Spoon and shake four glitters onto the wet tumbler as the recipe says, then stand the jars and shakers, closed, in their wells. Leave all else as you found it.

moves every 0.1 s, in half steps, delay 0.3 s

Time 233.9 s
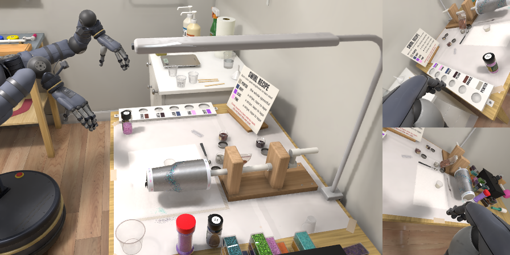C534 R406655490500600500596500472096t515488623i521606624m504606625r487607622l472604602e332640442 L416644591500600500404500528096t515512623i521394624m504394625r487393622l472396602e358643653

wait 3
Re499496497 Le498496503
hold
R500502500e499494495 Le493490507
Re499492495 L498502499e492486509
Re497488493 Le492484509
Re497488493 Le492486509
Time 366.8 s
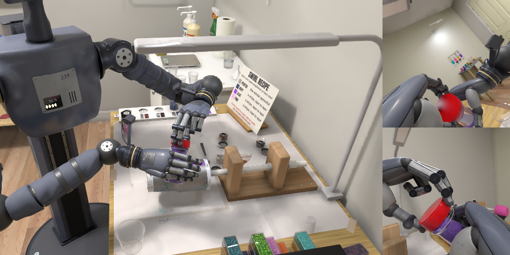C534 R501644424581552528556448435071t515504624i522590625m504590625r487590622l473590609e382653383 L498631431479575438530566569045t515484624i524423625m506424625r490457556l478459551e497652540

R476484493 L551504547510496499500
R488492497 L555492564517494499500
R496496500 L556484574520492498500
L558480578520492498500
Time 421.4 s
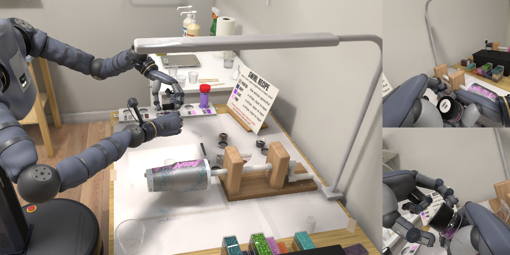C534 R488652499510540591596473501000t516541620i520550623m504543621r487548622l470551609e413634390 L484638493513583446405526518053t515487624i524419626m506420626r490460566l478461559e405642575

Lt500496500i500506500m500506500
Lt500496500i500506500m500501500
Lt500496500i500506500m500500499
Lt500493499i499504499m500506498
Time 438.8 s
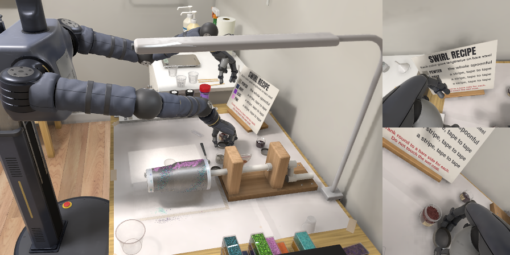C534 R539696519500600500597500524034t515519624i524568625m506569625r490540564l479539557e470614454 L543645563503594467429479432059t515490624i524416626m506416625r490460566l478461560e454628587

R500472500t501512498i499494499m499494499r500500497l500500498
R500474500m499494498r500500497l500500498
R499484502l500501498e501482498
R500492500r500501498l500501498
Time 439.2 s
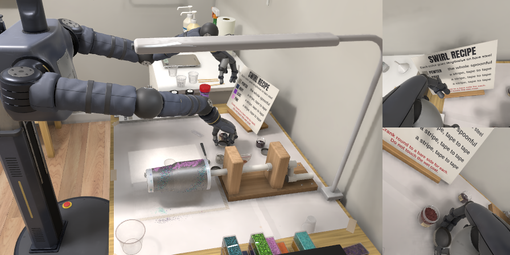C534 R540693519500600500597500524034t515519624i524568626m506569625r490540560l479539555e471612453 L543645563503594467429479432059t515490624i524416626m506416625r490460566l478461560e454628587

hold
hold
Rr499501499l500501499
R500498500 Lt500499500
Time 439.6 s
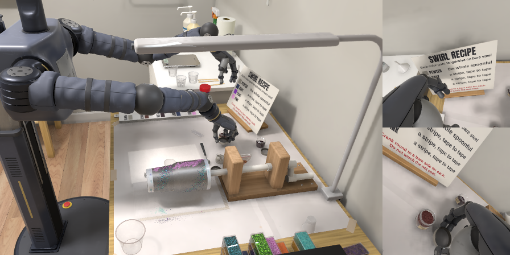C534 R539690519500600500597500524034t515519624i523568626m506569625r490541557l479541552e471610453 L543645563503594467429479432059t515490624i524416626m506416625r490460566l478461560e454628587

R496488500507498500500 L496496495493500500500t500494500i499502500m500502500r500500499l501500499
R494472499516496496500r500502499 L492490490485500502500t500499500i499500500m500500501r500500501l501500500
R490450496529496492500 L487482483475500503500t500495500i500503500m500503500r500500499
R484432495538494491500 L482476475465500504500t500502500i500501500m500501500r500500501
R482420496546492490500 L477474472459502505500
R480416497548490490500t501514497i500493498m500493497 L478472470456502506500i500499500
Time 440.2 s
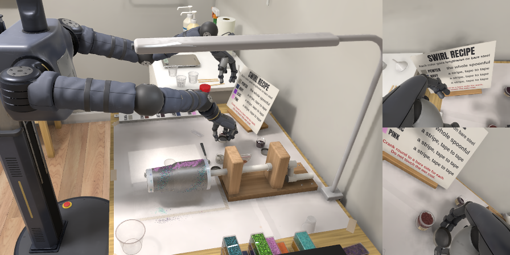C534 R539686519502600509597496526034t515519624i523568626m506569625r490542556l478541551e472607444 L542643561502591460430473434055t515487624i523417626m506417626r490460566l479461559e454628587

R480418497549490488500t501516497i499492498m500492497e482518411 L478472470455502508500
R480420497551490489500t501517497i499492498 L478474470454500507500
R480420497551490489500 L478474470455500505500
R482420498549490488500 L478476470456502506500
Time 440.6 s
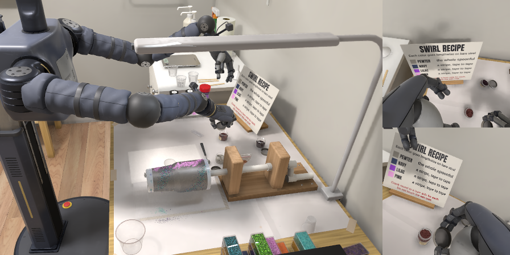C534 R535668520509590542594478527034t515519624i524568625m506568625r490543556l478541551e470607423 L537637554498574433431451447055t515488624i523418626m506418625r490460566l479461560e453631586

R482420498549490488500 L478474470456502506500
R484422500549490488500 L478476470455500508500
R483424501549490488500 L480476471455500508500
R483424501551492489500 L481476470455502505500
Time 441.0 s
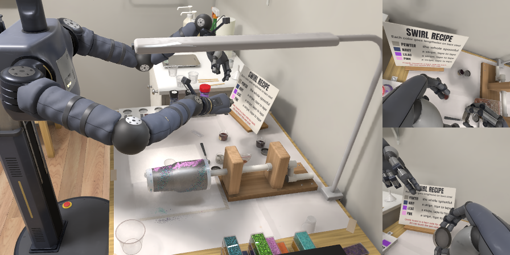C534 R531649521512567573589460523034t515519624i524568625m506568625r490543556l478541551e463619410 L532630547495548412433433468055t515488624i524418626m506418625r490460566l479461560e451637584

R485424502551492489500 L479476469455502505500
R487430502547492489500 L480478467458500507500e483534485
R490444501537494492500 L484480465466500505500e483526497
R493462503528496496500 L487486464476500504500e486518501
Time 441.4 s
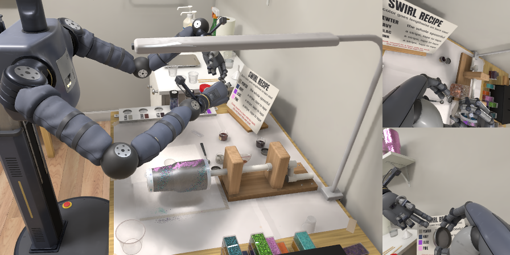C534 R527630521510535593584446511034t515519624i524568625m506568625r490543556l478541551e455637410 L528623539493515401437423493055t515489624i524418626m506418625r490460566l479461560e449644578

R496480502516498496500t501514497i499493498m500493498 L491490462487500502500e491510504
R499494502t500512498i500495499m500495499 L495496462
R500498500503500499500 L497498470
Rm500494498 L498498480t500496500i500504500m500504500
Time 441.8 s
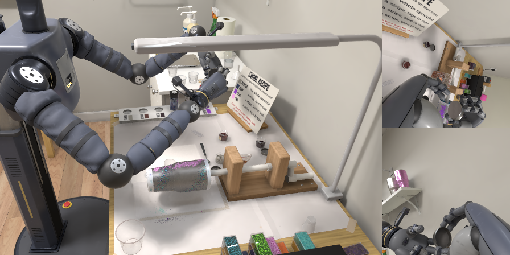C534 R524618522507511599580440500034t515519624i524568625m506568625r490543556l478541551e452645415 L524618531493492401440421511055t515489624i524418626m506418625r490460566l479461560e446648578

Rt501512498 Lt500495500m500505500
Lt500495500i500505500m500505500
Lt500496500i500505500m500505500
L500500500t500496500i500506500m500505500
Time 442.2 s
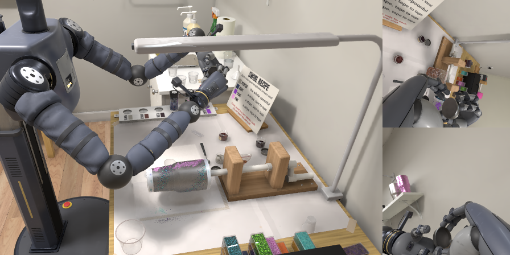C534 R524617522507509599579439499034t514519624i524568625m506569625r490543556l478541551e452646415 L524618526493491401440421511051t515487624i524420626m506420625r490460566l479461560e446649577

Lt500496500i500506500m500505500
Lt500496500i500506500m500505500
Lt500496500i500500499m500502500
Lt500499500i500502500
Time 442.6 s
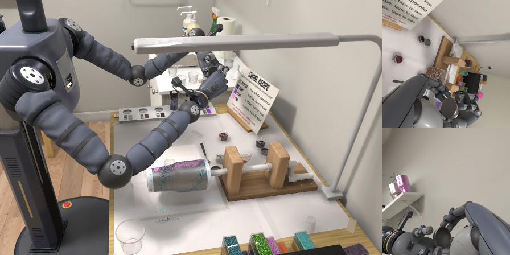C534 R524617522507509599579439499034t514519624i524568625m506569625r490543556l478541551e452646415 L524618526493491401440421511040t515481624i524426626m506427625r490460566l479461560e446649577

Lt500493499i500506499m500503499r500500498l500500499
Lt501488497i499509498m500507497r500500497l500500497
Lt501485496i499510497m500508497r500500497
Rt501509499i499496499m500495499 Li499509498r500500497l501500497
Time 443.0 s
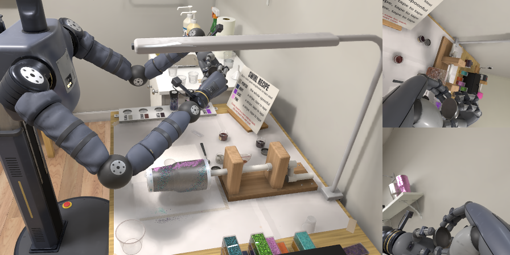C534 R524617522507509599580439499034t515519624i524568625m506569625r490543556l478541551e452646415 L524618526493491401440421511037t515479625i524427626m506428626r490460566l479461560e446649577

Rt500503500i500498500m500498500 Lt501486497r500500497
Rt500499500i500501500m500501500 Lr500500497l501499498
Rt500498500i500502500m500502500 Lr500500497l500500498
Rt500497500i500503500m500503500
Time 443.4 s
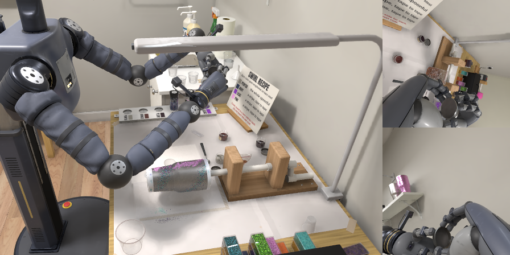C534 R524617522507509599579439499035t515519624i524568626m507569625r490543556l478541551e452646415 L524618526493491401440421511034t515478624i524429625m506429625r490460562l479461556e446649577

Rt500496500i500504500m500504500 Lr500499497l500500498
Rt500493500i500511500m500510500r500498504l500499501
Rt500497500i499510500r500499504l500498505
Rr500500505l500499504 Lr499499499l500499499
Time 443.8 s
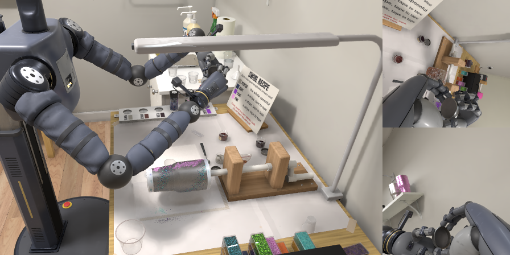C534 R524617522507509599580439499042t515515625i525572626m507573626r490543556l478541551e452646415 L524618526493491401440421511034t515478624i524429625m507430625r491460559l479461553e446649577

Ri499502500r500499505
Rr500500503l501500502
R500500493r500500502 Lt502486497r500499499l500499499
R499498483r500500502l500500502
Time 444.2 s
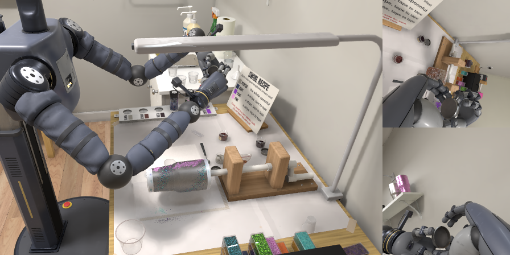C534 R524617522507509599580439499054t515512625i524581626m507581626r490542561l478540555e452646415 L524618526493491401440421511034t515478624i524429625m507430625r490459557l479460552e446649577

R496496472r500499503l500500502 L500502500
R494494464499500502500r500499501 L502508501505500499500
R490492466497498501500r500499501 L507526504517500499500
R487490476496498502500l500500501 L511542505528500496500
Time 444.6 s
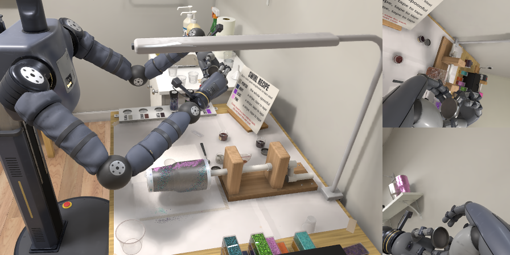C534 R524617518507509599580439499054t515512625i523582626m507581626r490541565l478540558e451645412 L524618526493491401440421511034t516478624i524429625m507430625r490458556l478459551e446649577

R485490486495500501500 L516558508539500493500
R484488492493500500500 L520570510546500493500
R484486495493500503500l501499500 L521574508550500495500
R484486495493500503500 L520576505551500494500
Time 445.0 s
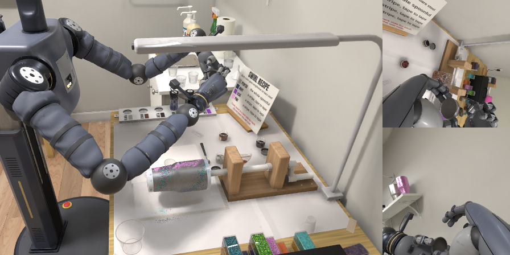C534 R522615513507511599580441501054t515512625i523582626m507581626r490540566l478540559e450641405 L526625527493507401438422499034t516478624i524429625m507430625r490458556l478459551e446647579

R484490495495500501500 L519576507551500494500
R486492496495500501500 L519576507551500494500
R492496498 L520576505549498493500
L521576504549498493500
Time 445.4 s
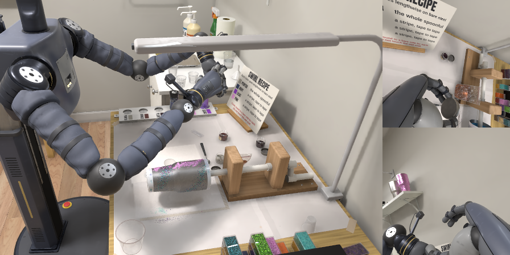C534 R518613511507516598581442504054t515512625i523582626m507581626r490540566l479539559e450637401 L530644529493544410434431471034t516478624i524429625m507430625r490458556l478459551e448644581

R500498500 L521576504551500494500
L520576503551500494500
L518574502547500491500
L516570500544500494500
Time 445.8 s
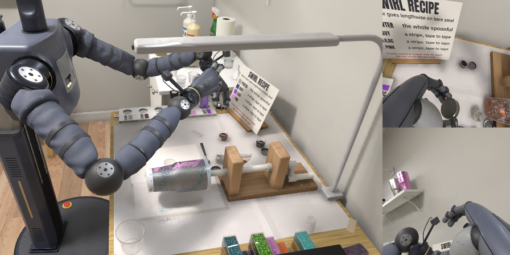C534 R517612511507518598582442505054t515512625i523582626m507581626r490540566l479539559e450636400 L535662531497574433431450447034t516478624i524429625m507430625r490458556l478459551e450643579

L512552503534498495500
L509532501521498496500
L504516500511500497500
hold
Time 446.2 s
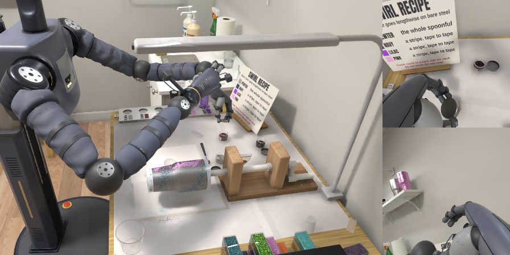C534 R517612511507518598582442505054t515512625i523582626m507581626r490540566l479539559e450636400 L539678533500593462429474434034t516478624i524429625m507430625r490458556l478459551e451643573

hold
L499508502
L499516502
L501520503
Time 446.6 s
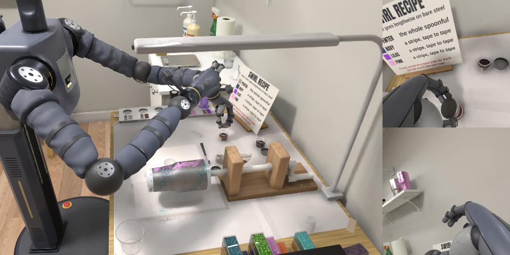C534 R517612511507518598582442505054t515512625i523582626m507581626r490540566l479539559e450636400 L540681533502595469429480433034t516478624i524429625m507430625r490458556l478459551e452643571

L501518503
L500516500
L499514497
L499508495502500501500
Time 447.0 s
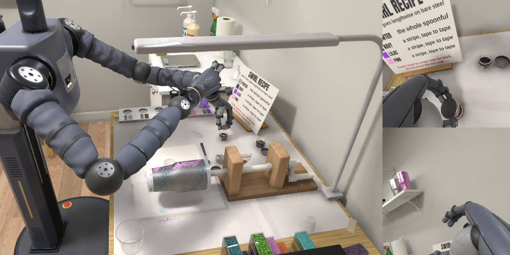C534 R517612511507518598582442505054t515512625i523582626m507581626r490540566l479539559e450636400 L540685534502595469429480433034t516478624i524429625m507430625r490458556l478459551e451644571

L500504493504500500500
L500502493509500501500
L500502493513500501500
L501502491519500500500e513484482
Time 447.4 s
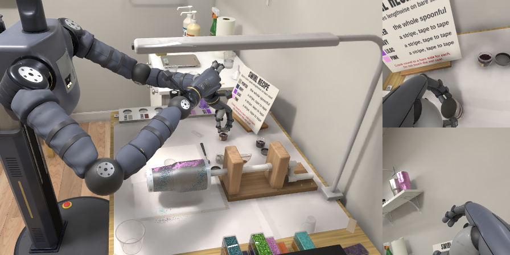C534 R517612511507518598582442505054t515512625i523582626m507581626r490540566l479539559e450636400 L540687533502595470429480432034t516478624i524429625m507430625r490458556l478459551e451644570

L501502494523500500500
L501504494525500501500
L500506493525500501500
L499504495521500501500
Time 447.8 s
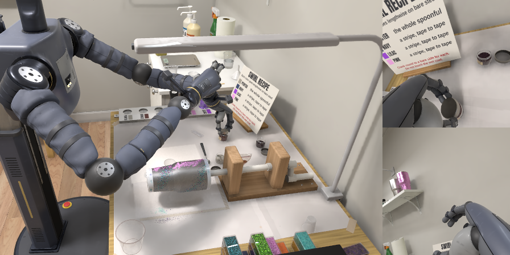C534 R517612511507518598582442505054t515512625i523582626m507581626r490540566l479539559e450636400 L540688532501598482429488430034t516478624i524429625m507430625r490458556l478459551e453641566

L499502497513500501500t500486497i498509498m500506499r500499499
L500502500507500500500
hold
L500500500
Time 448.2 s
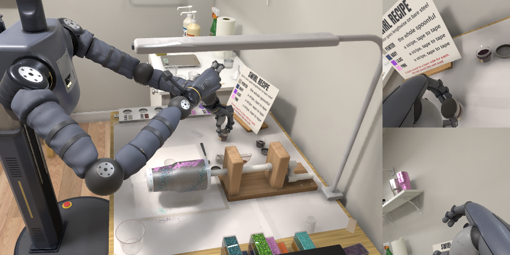C534 R517612511507518598582442505054t515512625i523582626m507581626r490540566l479539559e450636400 L540689531500600499429499429034t516478624i524429625m507430625r490458556l478459551e455639560

hold
hold
hold
L498502499
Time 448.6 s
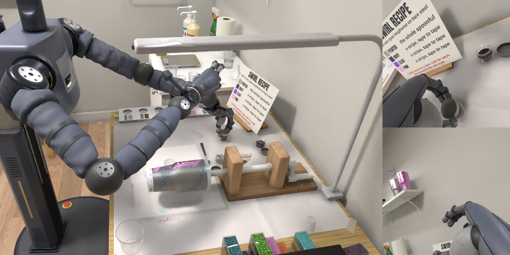C534 R517612511507518598582442505054t515512625i523582626m507581626r490540566l479539559e450636400 L541689531501600500429501429034t515478624i523429625m507430625r490457556l478459551e455639559

hold
L500504500
hold
hold
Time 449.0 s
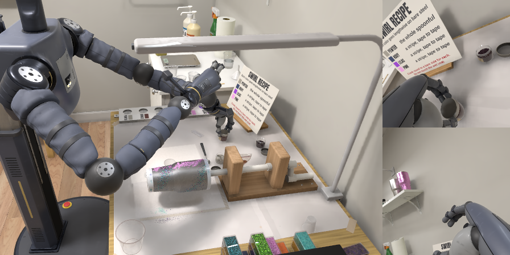C534 R517612511507518598582442505054t515512625i523582626m507581626r490540566l479539559e450636400 L540690531501600500429501429034t515478624i523429625m507430625r490457556l478459551e455640559

hold
hold
L500504500
L500506500
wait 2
L500502500t503477494i499513497m499510496r500500501
L500494500499500502500t504471491i498516496m499513495
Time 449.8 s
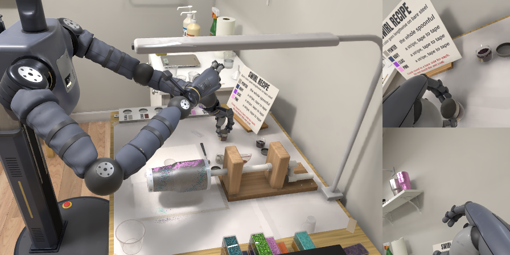C534 R517612511507518598582442505054t515512625i523582626m507581626r490540566l479539559e450636400 L541690531501600500429501429034t514478624i523429625m507430625r490457556l478459551e455640559

L500484500t504470491m499514495
L500476500499498502500i498517496r499499500
L500478500t503470490
L501484498
hold
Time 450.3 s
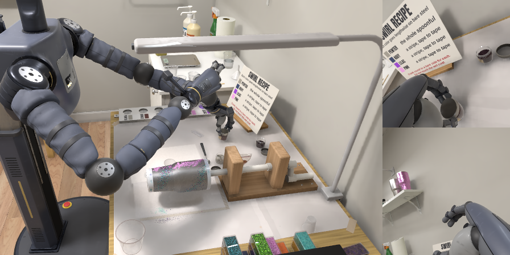C534 R517612511507518598582442505054t515512625i523582626m507581626r490540566l479539559e450636400 L541687531500600500430500429032t516478624i524429625m505431625r490457556l478459551e456639560

hold
hold
R499500497500498500500 L499484502498502499500
R498498492 L497466505498504496500
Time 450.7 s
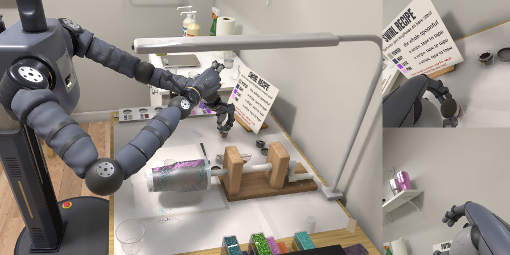C534 R517612511507518598582442505054t515512625i523582626m507581626r490540566l479539559e450636400 L541685531500600500430499429032t516477624i524429626m505431625r489457556l478459551e456638559

R494494475502494501500 L491446511491506488500
R490494459505490503500t500499500m500501500 L483434516484510481500
R491492443505486503500 L476428523476516474500e469520596
R488488432507482504500 L473426525472520469500
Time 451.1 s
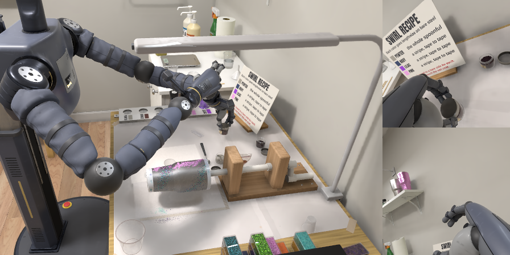C534 R517611508504518598582443507054t515512625i523582626m507581626r490540566l479539559e449633397 L540678532504600496428500431032t516477624i524429626m505431625r489457556l478459551e455638565

R488486427506482506500 L471428529470520465500
R487488429506482506500 L472428527470520465500
R486490431507482504500e477470469 L471430524469520467500
R485496440507484504500e477486476 L470432519468522469500
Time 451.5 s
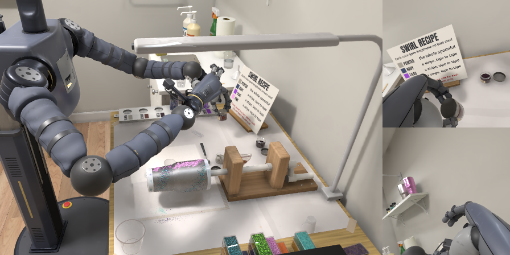C534 R514609494492513599582445514055t515511625i523582626m507582626r490540566l479539559e445622386 L535662536525594475420506440032t516477624i524429626m505431625r489457556l478459551e446644586

R483506466509488505500e483496485 L457436504466522472500t501470490r500500499
R478514494510492504500e490514496 L446442488465524476500
R475526518512498503500e493538507 L437448473463526480500
R472532534515500502500 L431450463461528483500
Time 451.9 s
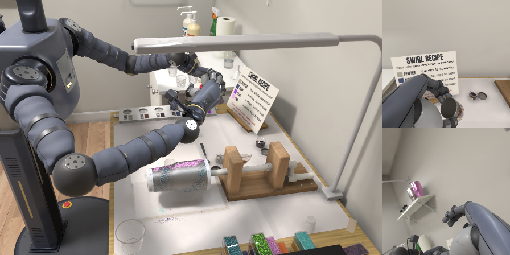C534 R510608482481507598582447520055t515511625i523582626m507582626r490540566l479539559e440617380 L528646539539576449413512452032t515477624i524429626m505431625r490457556l478459551e433647601

R469534542515502502500 L428452456460528485500e448514527
R471536543514502504500 L429454454460528485500e451514522
R471536543514502504500 L428454456460528485500e456516515
R472534542512504503500 L430454457462526486500e460516508
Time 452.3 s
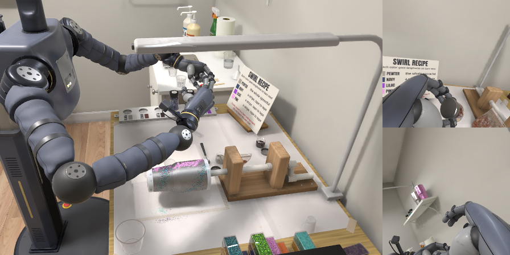C534 R504614488480496598583447515055t515511625i523582626m507582626r490540566l479539559e438628383 L513634530535552422407513467032t514477624i524430626m505430625r490457556l478459551e421650609

R474528543511502502500 L440460461467524489500
R477520545509502501500 L452468468473520491500t504471490m501514495
R482510545506502501500 L472482481483512494500
R488502542 L487492490490506496500
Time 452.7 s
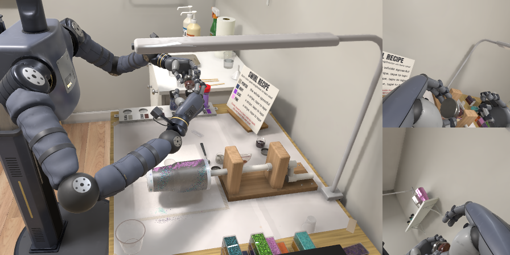C534 R498621498482487597585448508055t515511625i523582626m507582626r490540566l479539559e436641389 L498623520522525406403516481032t514477624i524430626m505430625r490457556l478459551e413654611

R494496534
R495496523t500504500i500496500m500495500
Rt500505500i500495500m500494500
R499500502t500505500i500495500m500494500
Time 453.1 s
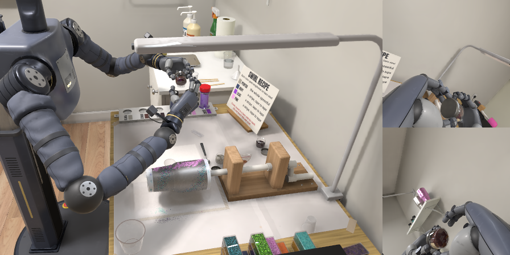C534 R495621507483484597585448506055t515511625i523582626m507582626r490540566l479539559e437648396 L493620517517516403403517486032t514477624i524430626m507430625r490457556l478459551e411655610

Rt500504500i500494500m500494500
Rt500504500i500494500m500494500
Rt500504500i500494500m500494500
Rt500505500i500493500m500494500 Lt505470490i497518495
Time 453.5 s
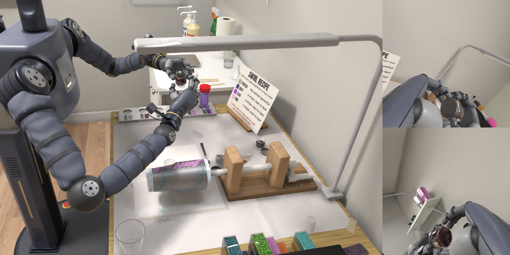C534 R495621508483484597585448506043t515517625i523575626m507575626r490540566l479539559e437648397 L494620517517516403403517486032t514477624i524430626m507430625r490457556l478459551e411655611

Rt500505500i500493500m500499500
Rt500501499i500498499m500498499
Rt500509498i500494498m499494498r500501499
Rt501515497i499492498m499491497r500500497l500500498
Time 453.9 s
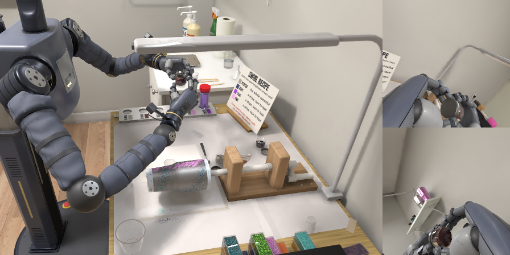C534 R495621508483484597585448506034t515520625i524569626m507570626r490540566l479539559e437648397 L494620517517516403403517486032t516478624i524430626m507431625r490457556l478459551e411655611

Rt501514498
Rr500500497l501500497
Rr500500497
Rr500500497l501501497
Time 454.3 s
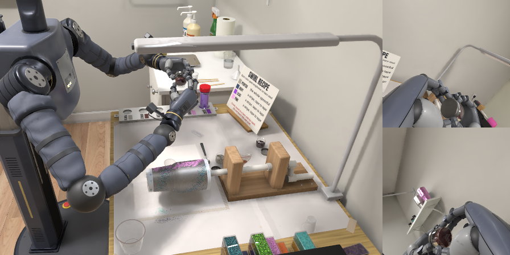C534 R495621508483484597585448506031t515521624i524568626m506568626r490540564l479539558e437648397 L494620517517516403403517486032t516478624i524430626m507431625r490457556l478459551e411655611

hold
Rt501514497i499492498m500492498r500500497l500500498
Rl500500498
R500500500499498502500t501515497r500501497 L500498500501500498500t502470490m499513496
